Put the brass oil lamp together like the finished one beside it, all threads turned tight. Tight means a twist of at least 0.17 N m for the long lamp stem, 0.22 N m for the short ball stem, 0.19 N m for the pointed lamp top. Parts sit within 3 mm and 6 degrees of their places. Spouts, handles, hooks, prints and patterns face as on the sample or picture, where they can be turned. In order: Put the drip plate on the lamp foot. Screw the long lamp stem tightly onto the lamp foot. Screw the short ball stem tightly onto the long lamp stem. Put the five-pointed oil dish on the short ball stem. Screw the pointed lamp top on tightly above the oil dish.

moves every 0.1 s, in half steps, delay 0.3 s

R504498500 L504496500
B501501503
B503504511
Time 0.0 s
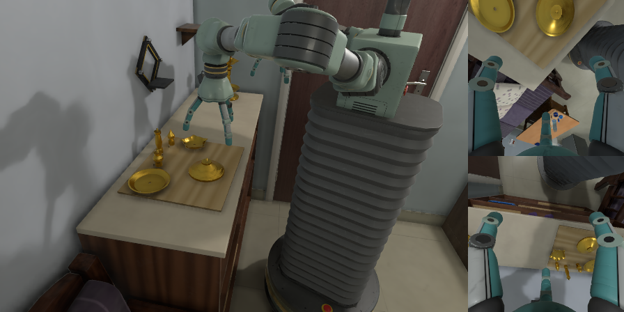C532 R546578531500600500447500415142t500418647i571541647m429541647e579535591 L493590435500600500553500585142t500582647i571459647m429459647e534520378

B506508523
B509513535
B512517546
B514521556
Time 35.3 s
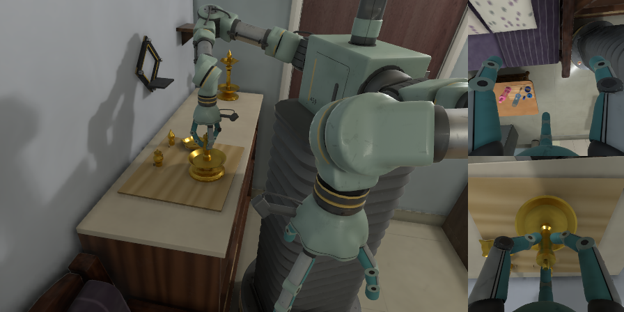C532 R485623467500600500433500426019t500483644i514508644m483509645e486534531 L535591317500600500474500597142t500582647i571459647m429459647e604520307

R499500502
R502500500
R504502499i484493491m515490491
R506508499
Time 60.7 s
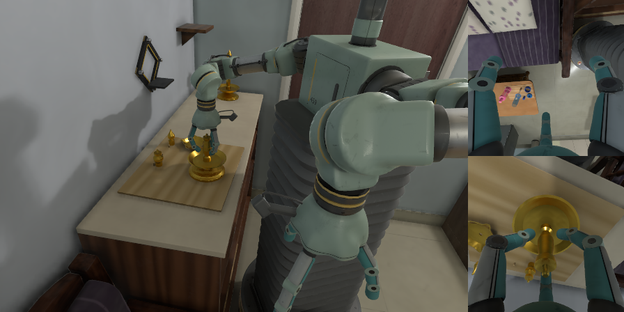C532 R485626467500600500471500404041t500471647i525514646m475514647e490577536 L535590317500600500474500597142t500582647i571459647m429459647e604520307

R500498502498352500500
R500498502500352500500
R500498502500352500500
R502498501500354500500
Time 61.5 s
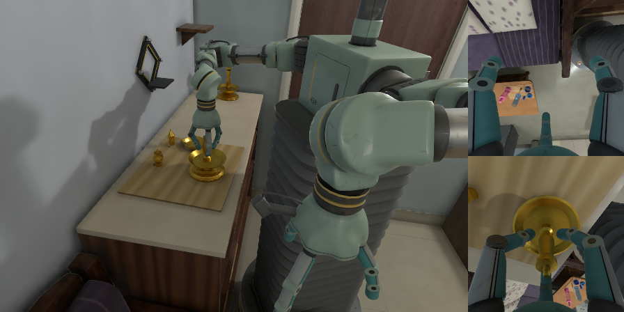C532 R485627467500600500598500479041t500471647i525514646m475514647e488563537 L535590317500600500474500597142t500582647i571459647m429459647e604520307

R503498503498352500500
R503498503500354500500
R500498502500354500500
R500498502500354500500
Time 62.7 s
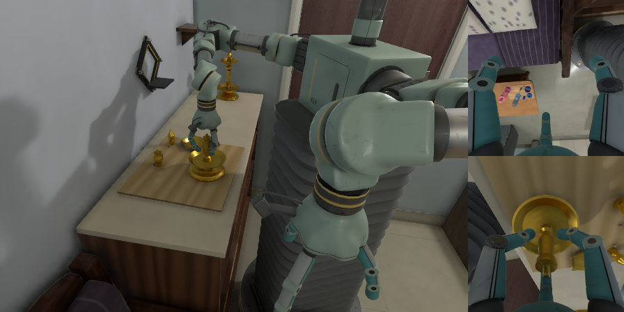C532 R485626467500600500434500575041t500471647i525514646m475514647e486546534 L535590317500600500474500597142t500582647i571459647m429459647e604520307

Rt500504498i494497497m506497497
R500498502500492500500t500514492i483490489m517490489
R500498502500560500500t500524485i471483478m530483477
R500496502500608500500t500529481i466480471m535480470
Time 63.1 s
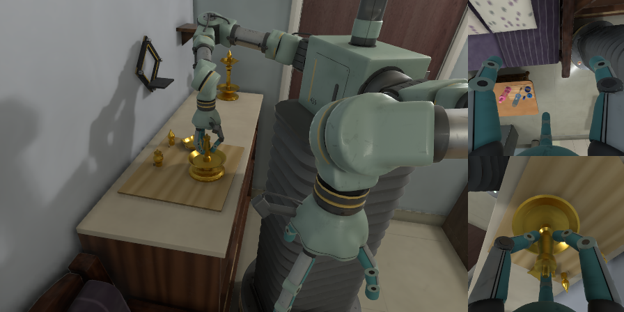C532 R485626467500600500400500504024t500480648i518510647m482510647e486539532 L535591317500600500474500597142t500582647i571459647m429459647e604520307

R500496502500634502500t500530480i465480470m535479470
R500496502500640500500m535479470
R500496502500642500500
R501496504500642500500i465479470
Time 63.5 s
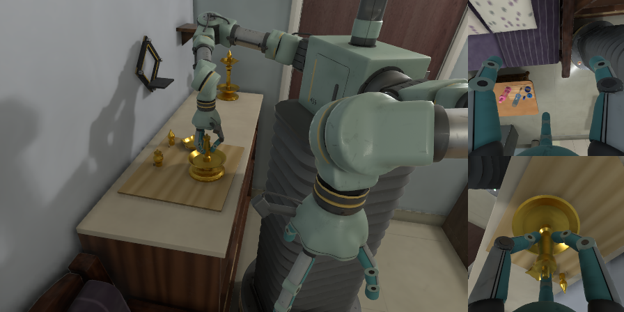C532 R485627467500600500402500518021t500482646i516509645m484510645e486541532 L535590317500600500474500597142t500582647i571459647m429459647e604520307

R501496504500642500500
R503496503502642500500
R502496501502642500500
R502498501502642500500
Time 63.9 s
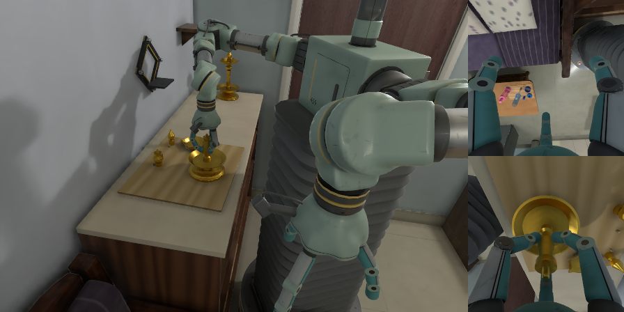C532 R485627467500600500444501583020t500482645i515509645m484510645e486547534 L535590317500600500474500597142t500582647i571459647m429459647e604520307

R503498503500642502500
R503498503500642502500
R503500503500642500500m535478469e503530505
R502500501500642500500
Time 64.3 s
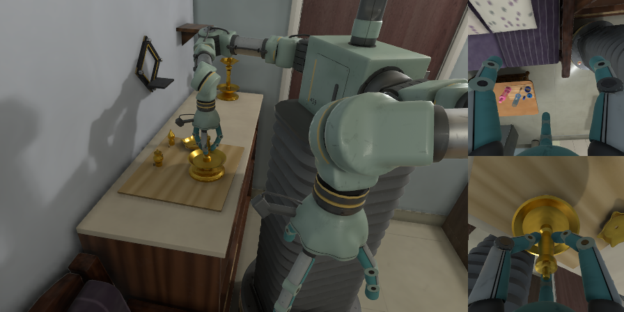C532 R485627467501600500521500598020t500483645i516509645m484510645e486552536 L535591317500600500474500597142t500582647i571459647m429459647e604520307

R502502501500642500500
R502502501500636500500
R502502501500626500500
R502502501500610500500
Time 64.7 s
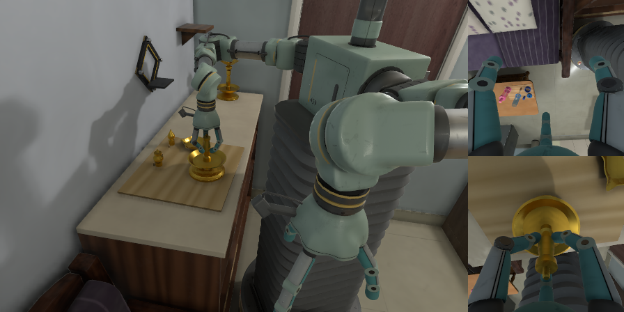C532 R485627467500600500585500553020t500483645i516509645m484510645e487558537 L535591317500600500474500597142t500582647i571459647m429459647e604520307

R502504501500592500500
R502504501500576500500m534477470
R502504501500562498500
R503506503500552498500i463482470m531475471
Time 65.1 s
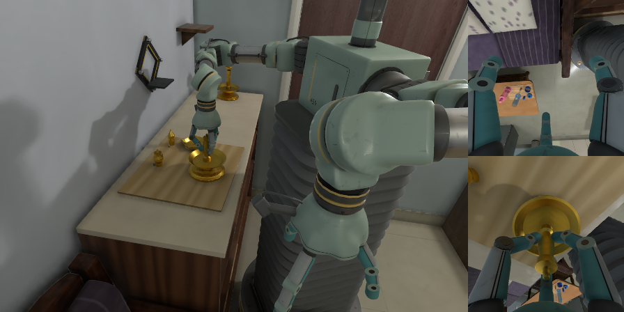C532 R485627467500600500597500476020t500483645i516509645m485511645e488564537 L535590317500600500474500597142t500582647i571459647m429459647e604520307

R503506503500544498500
R503506503500538500500i461485469m528473472
R503506503500534500500
R503506503500530500500
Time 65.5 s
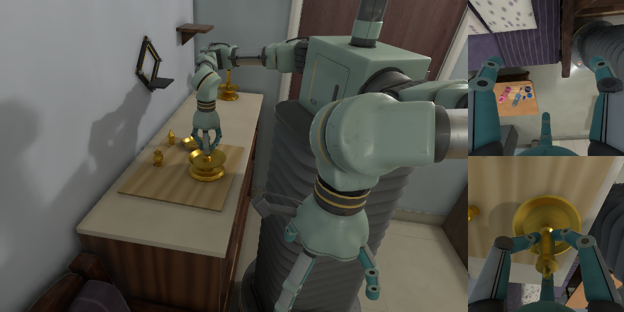C532 R485627467500600500584500446020t500482645i519506645m488512644e488567537 L535591317500600500474500597142t500582647i571459647m429459647e604520307

R503506503500528500500i459486469m527472472
R503506503502526500500
R503506503500524498500i458487469m526471472
R503506503500522498500
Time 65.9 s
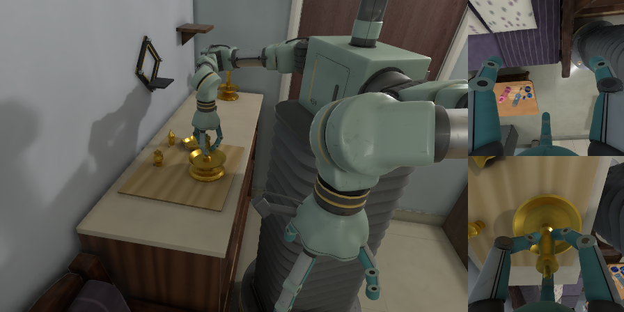C532 R484627467500600500572500430021t500482645i520506645m489512644e489569537 L535591317500600500474500597142t500582647i571459647m429459647e604520307

R503506503500520500500t501529481i458489469m525470472
R503504503500516500500
Rt501529481i457490469m524468472
R502504501500506500500
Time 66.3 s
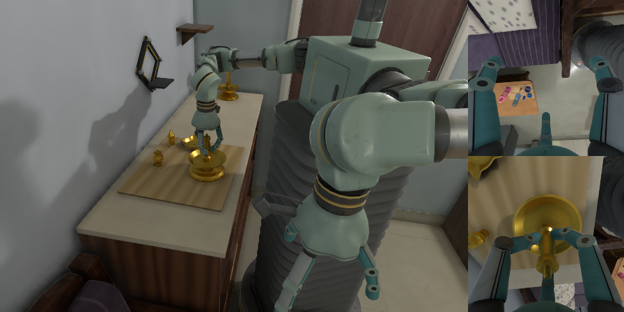C532 R484627467500600500562500421021t500483645i520505645m489513644e489570537 L535591317500600500474500597142t500582647i571459647m429459647e604520307

hold
Rt501529481i456491468m524467472
Rt501529481
Rt501529481m523466471
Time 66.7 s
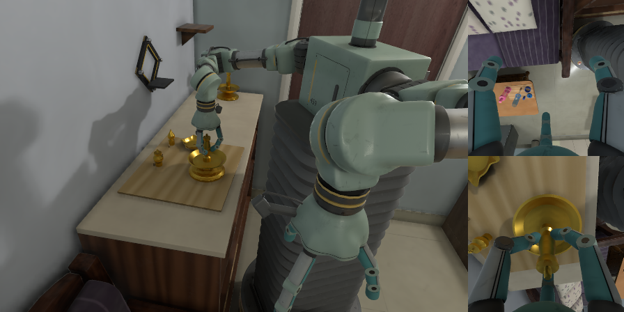C532 R484627467500600500556500417021t500483645i520505645m489513644e489570537 L535590317500600500474500597142t500582647i571459647m429459647e604520307

R502506501500504500500t502529481i456492468
R500506502500508500500t502529481
R500506502500510500500t502529481m523465471
R500504502500510500500t502529481i455493468
